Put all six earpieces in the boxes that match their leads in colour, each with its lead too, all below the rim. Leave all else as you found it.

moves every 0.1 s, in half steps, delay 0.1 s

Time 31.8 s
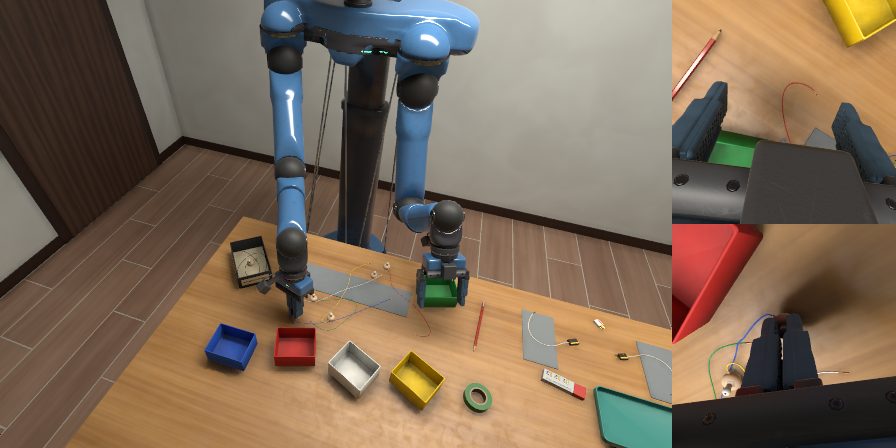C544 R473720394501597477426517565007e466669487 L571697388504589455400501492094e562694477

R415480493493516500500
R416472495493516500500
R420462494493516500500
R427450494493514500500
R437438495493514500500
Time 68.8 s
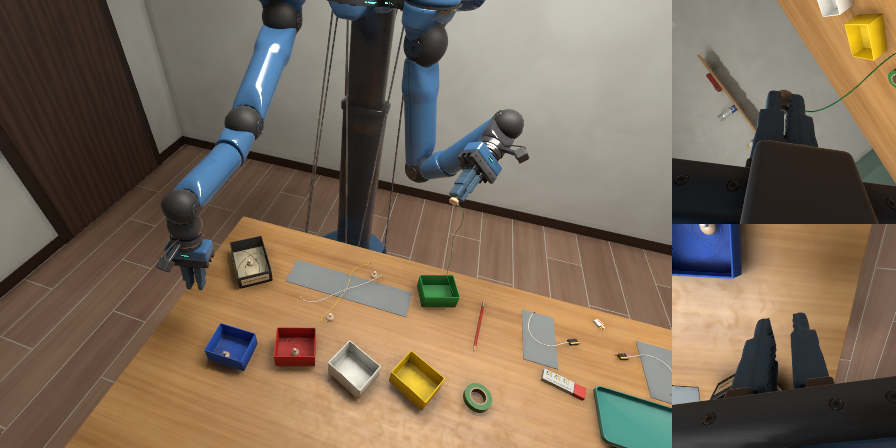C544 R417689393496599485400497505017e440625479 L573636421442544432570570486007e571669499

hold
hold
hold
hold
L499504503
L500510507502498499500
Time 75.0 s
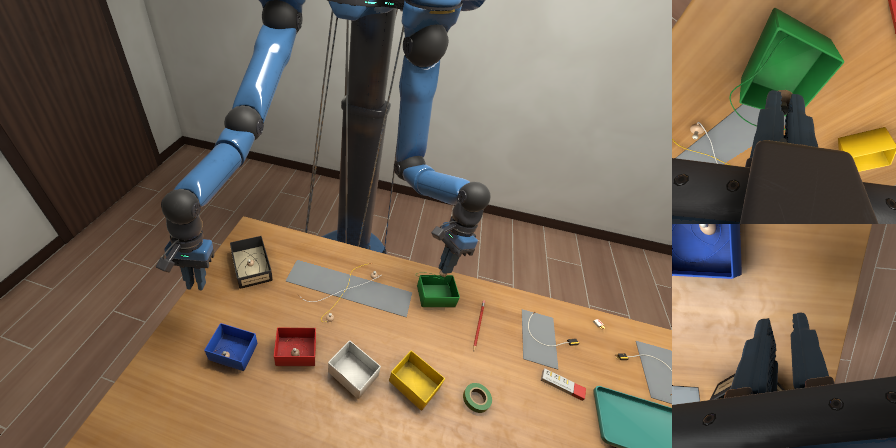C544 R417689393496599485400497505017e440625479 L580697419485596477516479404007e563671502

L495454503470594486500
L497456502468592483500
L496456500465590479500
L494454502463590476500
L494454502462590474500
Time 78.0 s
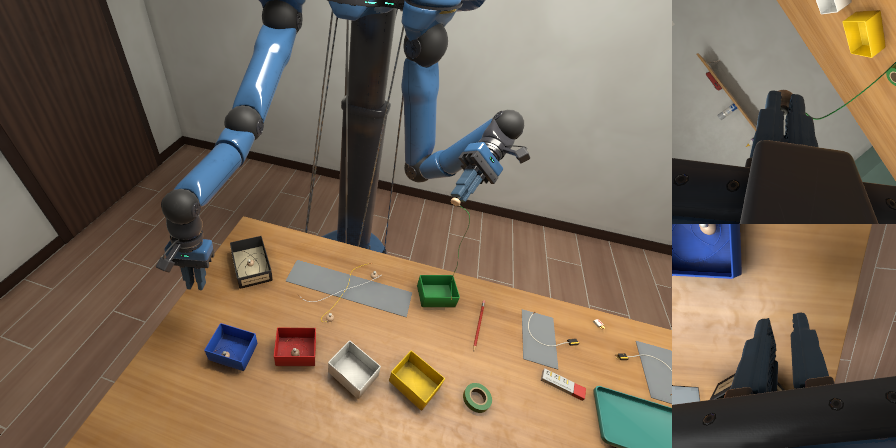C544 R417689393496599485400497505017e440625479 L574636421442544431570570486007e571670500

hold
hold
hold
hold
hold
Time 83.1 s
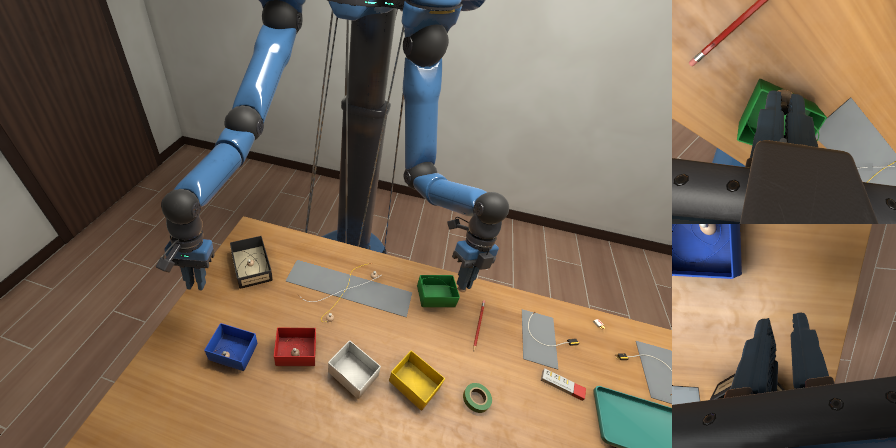C544 R417689393496599485400497505017e440625479 L590697402494598479414485452007e568667486

L515526516513404513500
L507524526513406513500
L501522531510408512500
L493522533509412511500
L486522533508416509500
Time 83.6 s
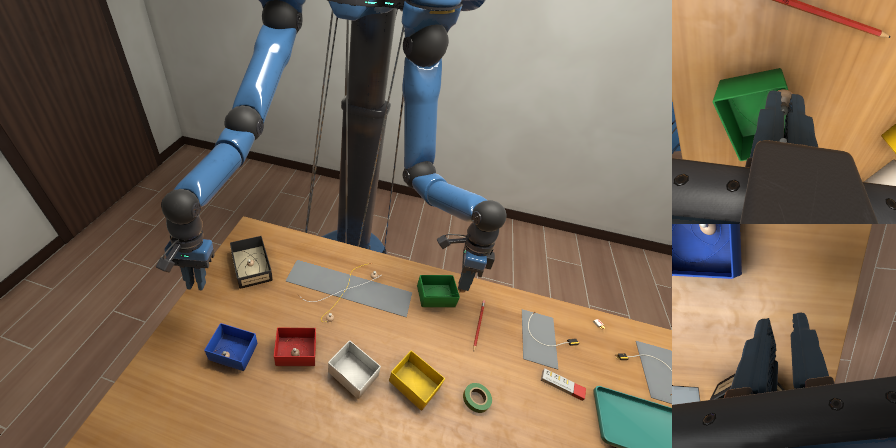C544 R417689393496599485400497505017e440625479 L591704409498599487485487402007e567668489

L479522535507420507500
L476522532507424507500
L478522528507428507500
L482522524506430506500
L486522519508430505500
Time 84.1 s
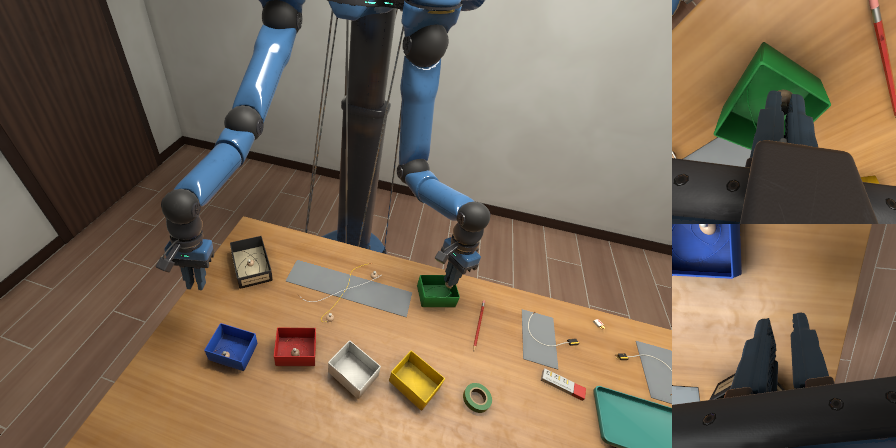C544 R417689393496599485400497505017e440625479 L585710417499600492555494417007e564670496

L489522509507430503500
L491522501507432503500
L492520498505434504500
L496520500504434502500
L498520504504434500500
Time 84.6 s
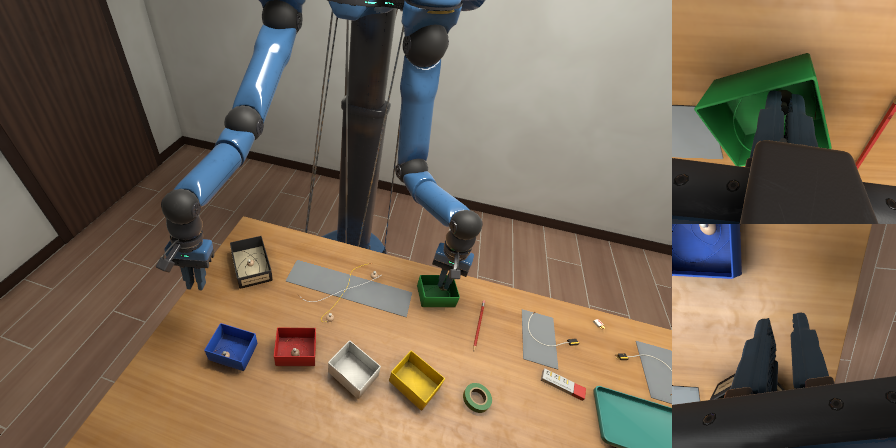C544 R417689393496599485400497505017e440625479 L583717418499600497595500467007e563670496

L497516507504438500500
L498514508503448501500
L499508506502470499500
hold
hold
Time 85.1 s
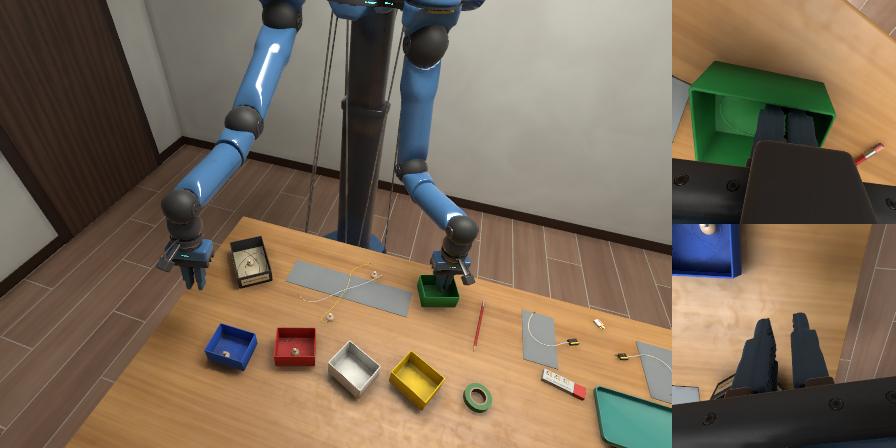C544 R417689393496599485400497505017e440625479 L583720419500600500600500505007e563670497

hold
L500500500498500501510
hold
L500498500500500500500
hold
L500500500
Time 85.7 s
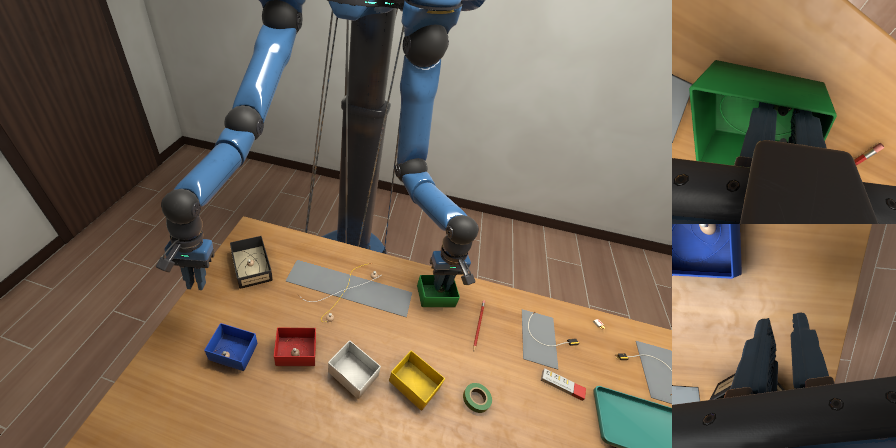C544 R417689393496599485400497505017e440625479 L583719419500600499600500505017e563670497

hold
L500492500
L500476500497500499500
L500454500492504498500
L499428503489508498500
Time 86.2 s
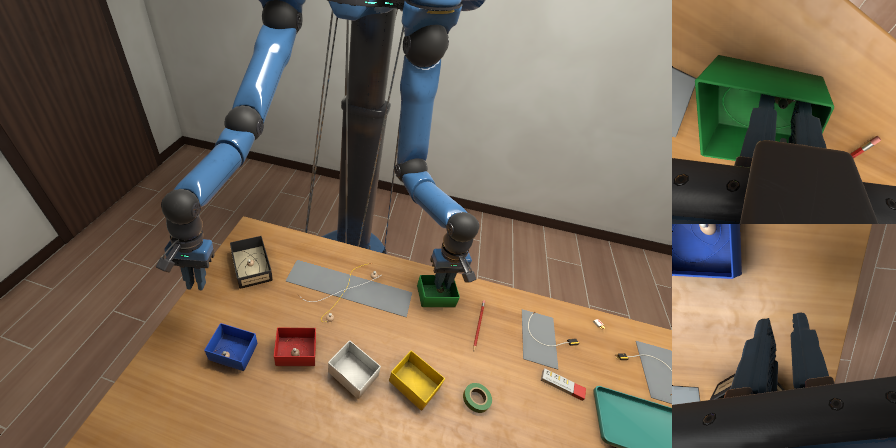C544 R417689393496599485400497505017e440625479 L583714419501600496600500503017e563670498

L487414506488518496500
L463414509485532495500
L435430518487544494500
L414454525490554495500
L401476528492560495500
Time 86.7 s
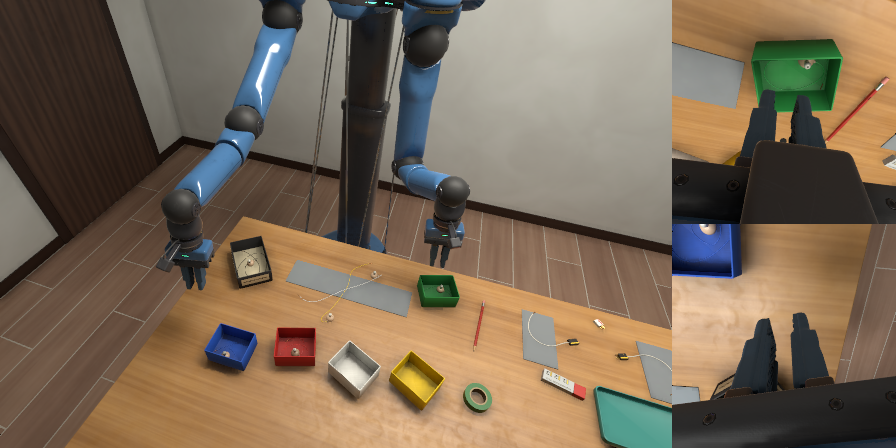C544 R417689393496599485400497505017e440625479 L570694423502599483595493471017e560671504

L397492528497562495500
L395502529501564494500
L395512529505566497500
L405528525509562496500
L420548523514554496500
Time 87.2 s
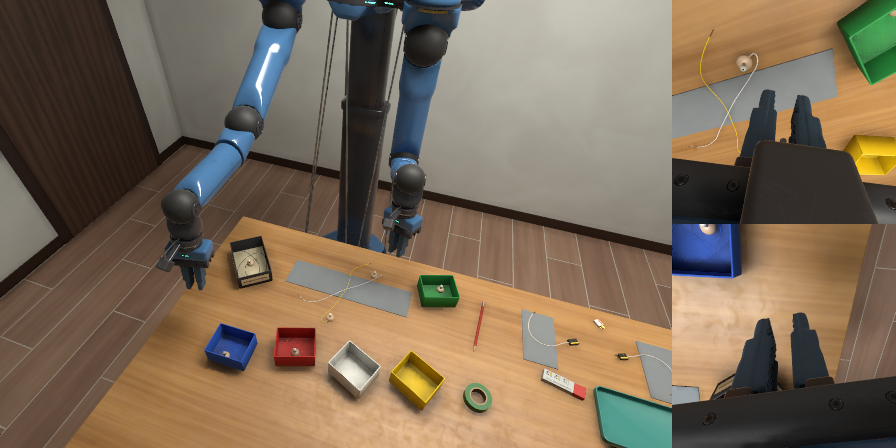C544 R417689393496599485400497505017e440625479 L542696430497599486562490422017e559671510

L446552516516540495500
L474544507512522497500
L491530501507510500500
hold
hold
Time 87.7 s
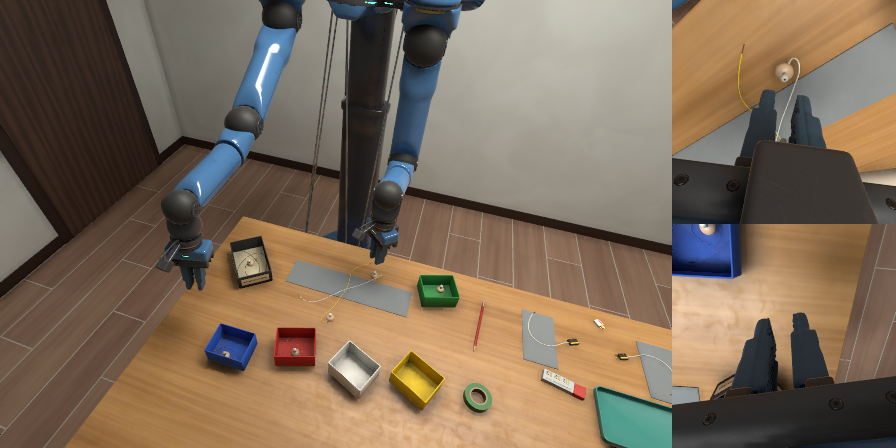C544 R417689393496599485400497505017e440625479 L534706432498600495545497411017e558671508

L501500502500500500500
hold
L500504500502500499511
L499512498
L499524498
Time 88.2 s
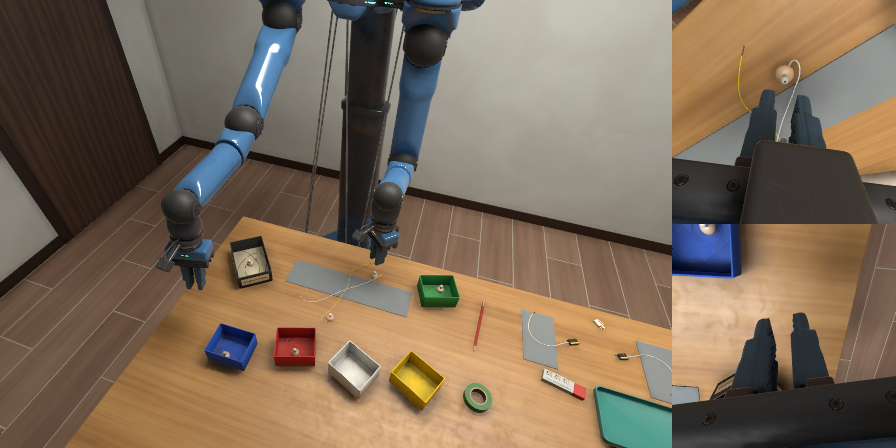C544 R417689393496599485400497505017e440625479 L534707432498600496545497411017e558671508

L498538501
L498546501
L499548498499500498500
L499540498
L499528498
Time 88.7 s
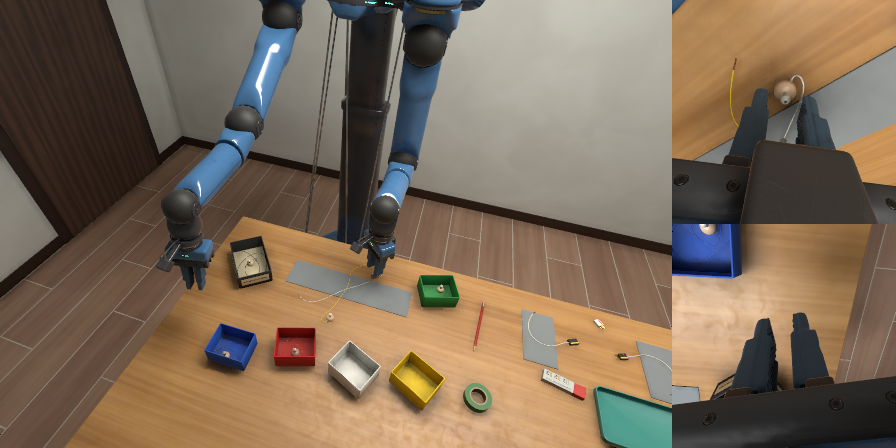C544 R417689393496599485400497505017e440625479 L534719432499600496545497411028e559671510

L500516500
hold
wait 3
L500500500500500500478
hold
hold
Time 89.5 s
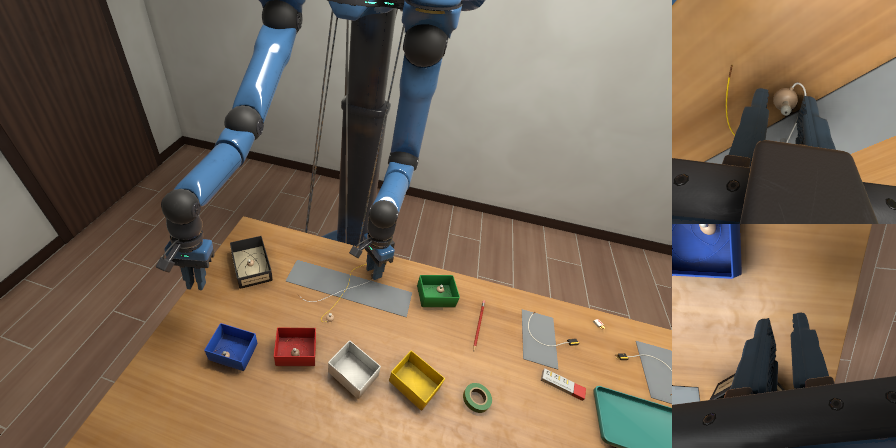C544 R417689393496599485400497505017e440625479 L534721432499600496545497411028e559671510

hold
hold
hold
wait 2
L500498500498500501497
L500486500491500504500
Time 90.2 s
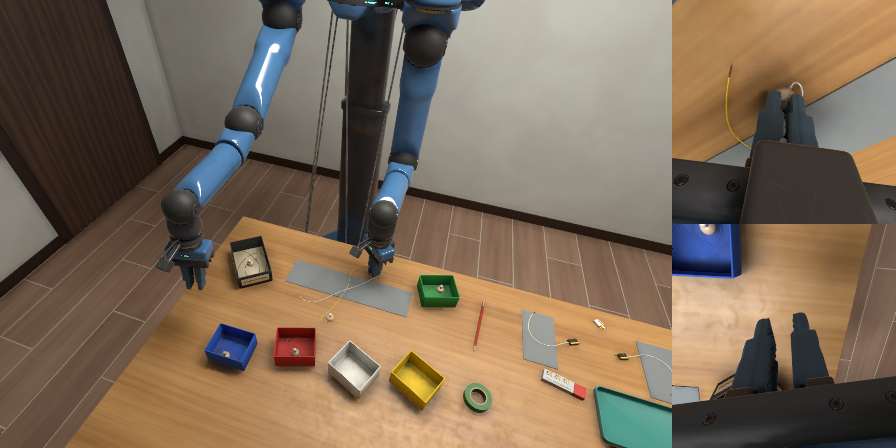C544 R417689393496599485400497505017e440625479 L534721432499600496545496411008e559671510

L499472498482502505500
L492456495478504507500
L483442492478508507500
L471426485478510507500
L466416481480512506500
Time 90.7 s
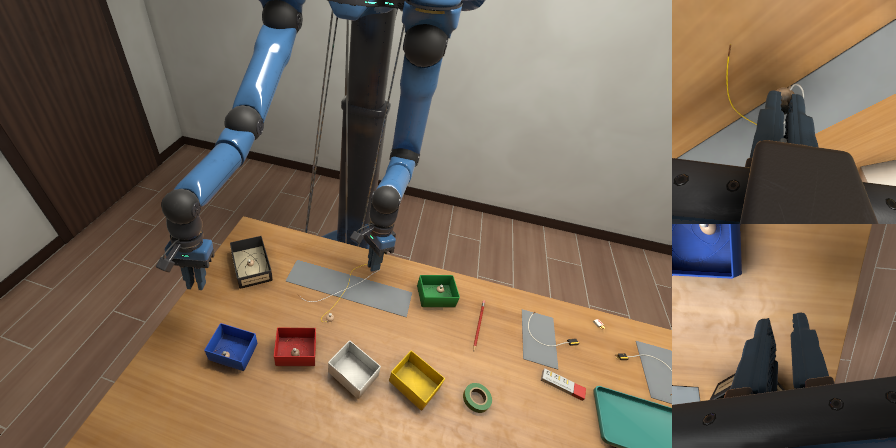C544 R417689393496599485400497505017e440625479 L531709430493597478541483410007e561671516

L471406473482510505500
L478398466483508506500
L485392455481506507500
L490390444480502506500
L496390434482500505500
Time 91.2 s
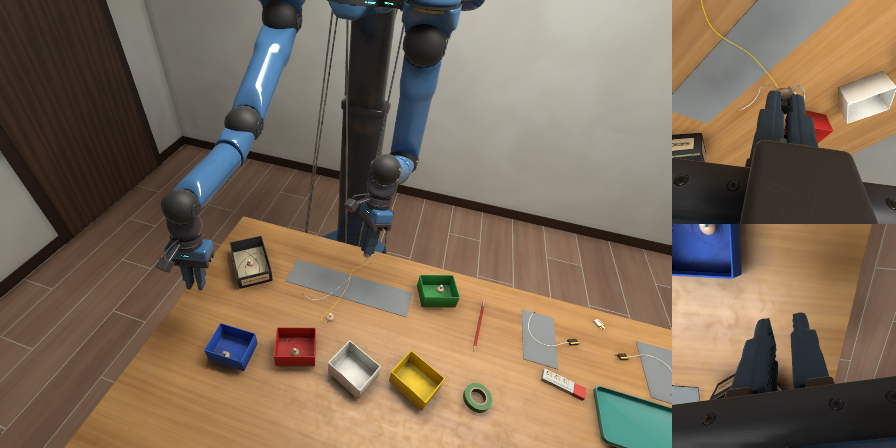C544 R417689393496599485400497505017e440625479 L525682420485591461536468412007e557671504

L499392425482498505500
L499396417482496502500
L500400412484498501500
L497406407487498501500
L492414403488498500500
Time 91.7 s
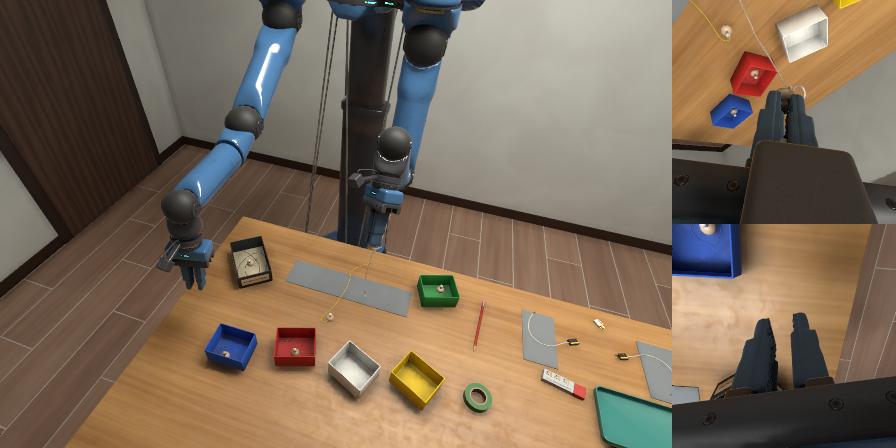C544 R417689393496599485400497505017e440625479 L525653398484583447538455419007e549663476

L485428403493500500500
L481442403
L478462407499502498500
L480480413
L483492425502500499500
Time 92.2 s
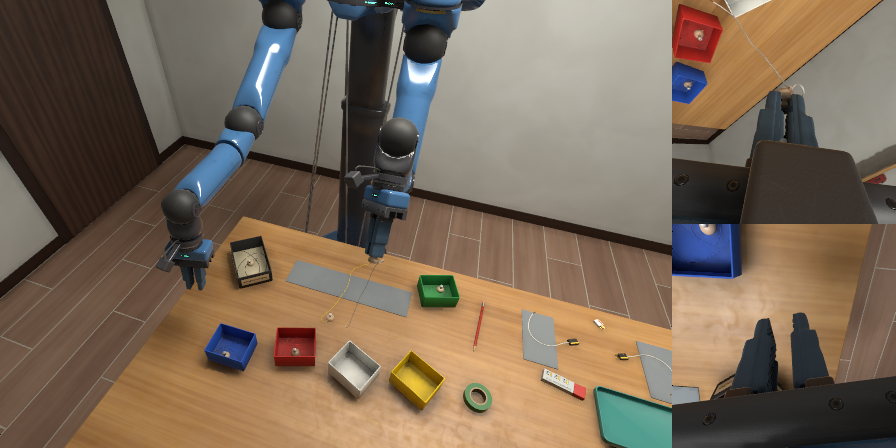C544 R417689393496599485400497505017e440625479 L520637371484581444537452421007e543648453

L486498440504500500500
L490502459504500500500
L494502475503500498500
L496502491502500499500
hold
